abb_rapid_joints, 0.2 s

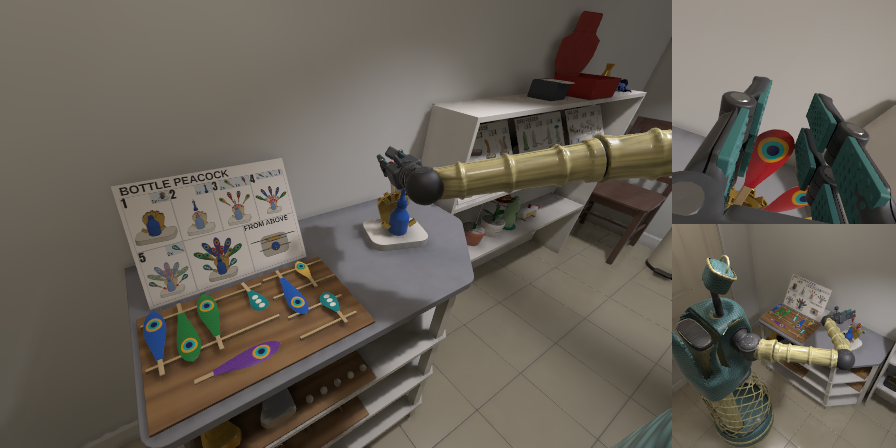R joints 94 60 68 111 -5 66 82, 896 -388 1049, 96 -27 -12, -20 -89 42, 31. Torso joints 674. Base. Camera 204 158 1376, 74 -40 -54, -45 -89 4
MoveAbsJ [94.4,60.0,67.6,110.6,-5.3,65.9,82.1], vmax, fine, tool0;
g_MoveTo 31.2;
Set_torso [674.3];
Set_base [0.0,0.0,0.0];

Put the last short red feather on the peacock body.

MoveAbsJ [94.3,59.9,67.5,110.4,-5.2,65.7,82.0], vmax, fine, tool0;
g_MoveTo 22.0;
Set_base [0.1,0.0,0.0];
